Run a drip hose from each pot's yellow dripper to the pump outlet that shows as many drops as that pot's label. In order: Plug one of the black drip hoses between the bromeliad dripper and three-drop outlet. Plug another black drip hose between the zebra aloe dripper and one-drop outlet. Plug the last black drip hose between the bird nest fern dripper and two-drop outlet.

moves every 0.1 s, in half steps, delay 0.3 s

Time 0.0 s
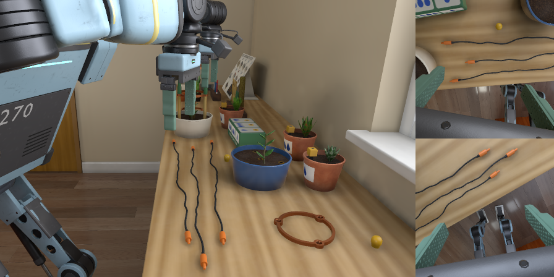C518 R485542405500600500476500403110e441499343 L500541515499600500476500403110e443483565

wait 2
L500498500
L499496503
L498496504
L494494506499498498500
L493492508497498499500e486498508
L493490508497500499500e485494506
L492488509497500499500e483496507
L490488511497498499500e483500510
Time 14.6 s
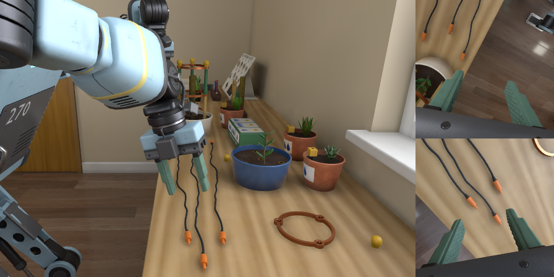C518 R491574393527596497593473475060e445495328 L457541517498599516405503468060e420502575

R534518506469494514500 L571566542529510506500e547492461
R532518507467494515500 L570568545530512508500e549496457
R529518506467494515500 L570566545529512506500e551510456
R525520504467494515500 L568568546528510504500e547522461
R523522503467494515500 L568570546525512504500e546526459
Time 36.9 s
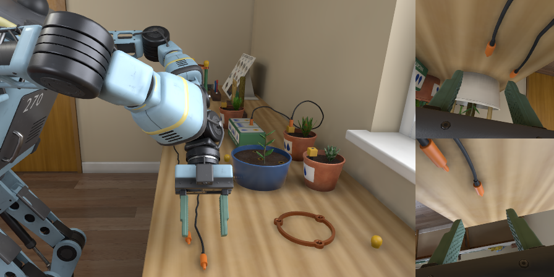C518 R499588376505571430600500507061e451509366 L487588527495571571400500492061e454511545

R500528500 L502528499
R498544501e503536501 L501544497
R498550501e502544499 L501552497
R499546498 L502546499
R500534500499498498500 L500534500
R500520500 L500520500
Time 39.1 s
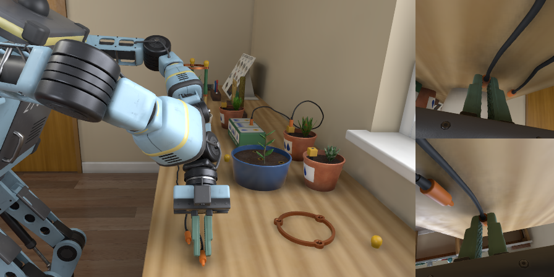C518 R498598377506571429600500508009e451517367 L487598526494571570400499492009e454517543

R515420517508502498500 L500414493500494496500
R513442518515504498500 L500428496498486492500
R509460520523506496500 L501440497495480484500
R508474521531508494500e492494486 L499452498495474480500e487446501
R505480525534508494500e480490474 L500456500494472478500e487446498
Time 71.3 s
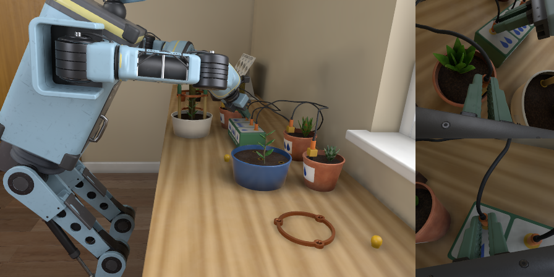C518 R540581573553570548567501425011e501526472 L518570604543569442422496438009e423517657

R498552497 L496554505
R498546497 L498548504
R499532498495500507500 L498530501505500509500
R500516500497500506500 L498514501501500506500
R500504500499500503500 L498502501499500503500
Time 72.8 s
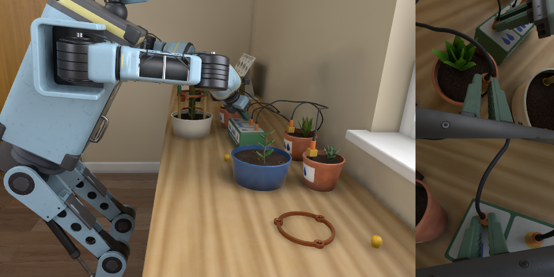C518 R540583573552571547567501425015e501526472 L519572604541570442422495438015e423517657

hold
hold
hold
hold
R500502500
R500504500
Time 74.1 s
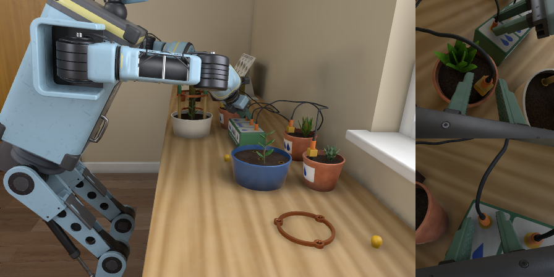C518 R540583573552571548567501425033e501526472 L518571604542569441422495438033e423517657

R500500500
hold
hold
L500506500
L500512500503500501500
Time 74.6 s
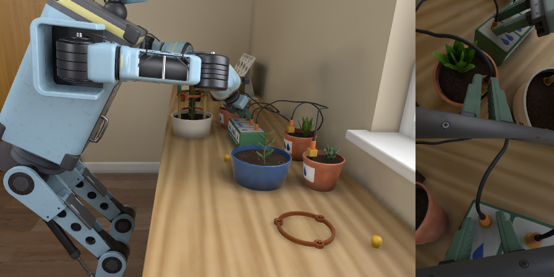C518 R540583573552571548567501425033e501526472 L518571604544570443421500438010e421517657

L499522503505500504500
L499532503506500506500
L498540504506500506500
L498548504507500508500
L498548504
L498542504
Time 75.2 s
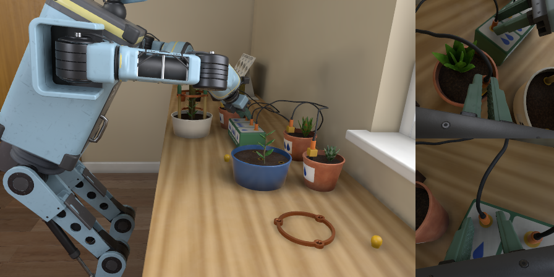C518 R540582573553570548567501425033e501526472 L518571604545570444421501438009e421518657

L498530504504500507500e511496498
L499516503500500504500
L498506501499500503500
L500496500
L500494500500500500500
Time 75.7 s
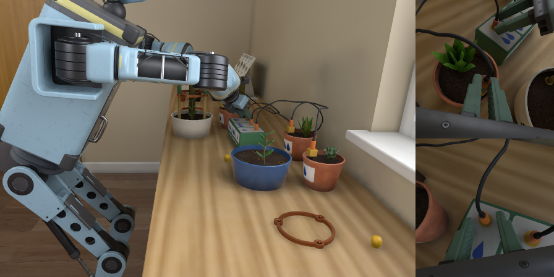C518 R540583573553570548566501425033e501526472 L518572603545570444422501438011e422517657

hold
hold
hold
hold
hold
L500494500
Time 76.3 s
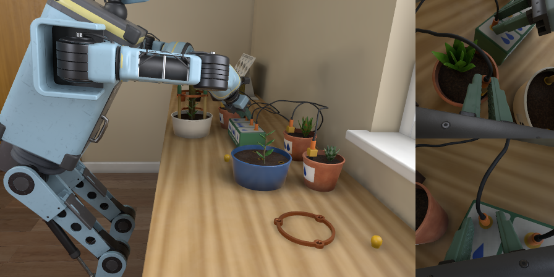C518 R540583573552571548567501425033e501526472 L518572604544570444422500438011e421517657

hold
L500492500
hold
hold
hold
L498496501499500498522
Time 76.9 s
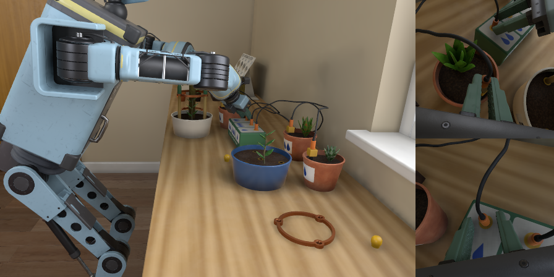C518 R540583573552571548567501425033e501526472 L518571604544570444422499438011e422517657

hold
hold
hold
R497498499 L497502502
R493492495 L494494506
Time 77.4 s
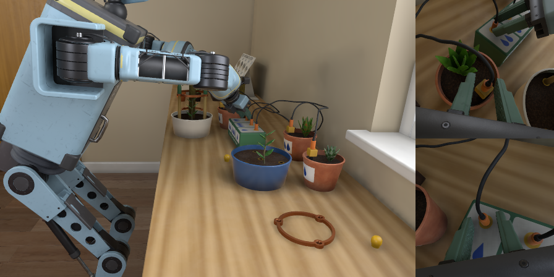C518 R540583573552571548567501425033e501526472 L518570604544570444422500438033e421517657

R486482487e505482485 L488482512
R478472478e508474474 L483470519
R471464470500500500540e510472469 L477460525500500500540
R466458466500500500540 L470454529500500500540
R463452457500500500540 L463450531500500500536
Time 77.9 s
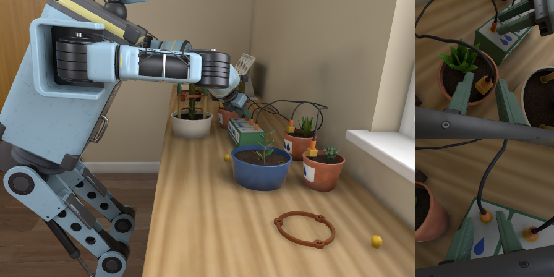C518 R538580571552571548567501425033e502524470 L516568606544570444422500438033e419517658

R460448447498500501529 L455446533
R458446444 L449446532
R460446443e502460443 L446448531
R466456450e499464454 L455458526
R475470466e498476469 L471472517
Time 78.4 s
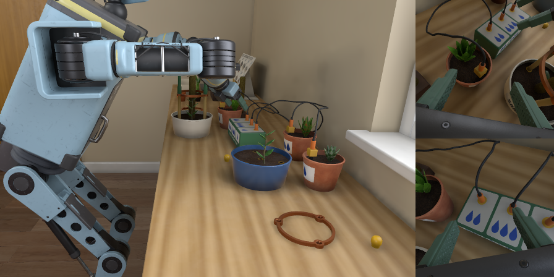C518 R528568560552571547567501425077e504516458 L506554614545569444422500438077e407517659

R487484482e499490482 L484484509
Re499492491
hold
R500500500
hold
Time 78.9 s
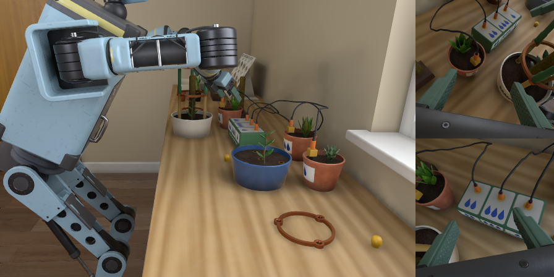C518 R521559550552571547567501425077e504509448 L498546619545570444422500438077e397519658

hold
hold
R500498500 L500504500
hold
hold
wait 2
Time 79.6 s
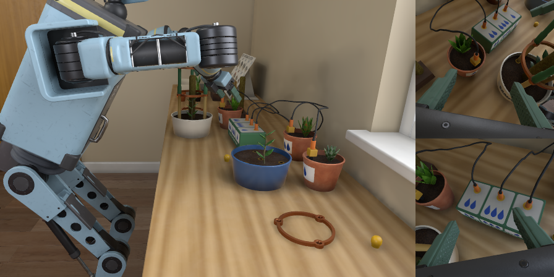C518 R521559550552571547566501425077e504508448 L498546619545570444422500438077e397519658

hold
hold
hold
hold
hold
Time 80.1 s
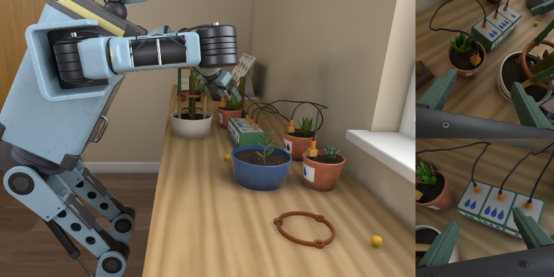C518 R521559550552571547567501425077e504508448 L498546619545570444422500438077e397519658

hold
hold
hold
hold
hold
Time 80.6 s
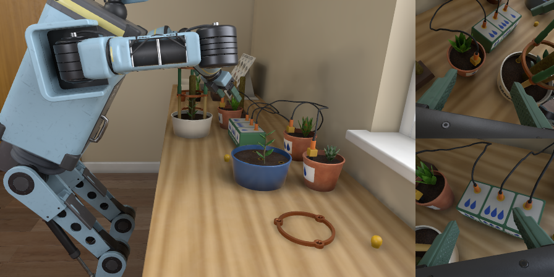C518 R521559550552571547566501425077e504508448 L498546619545570444422500438077e397519658

done
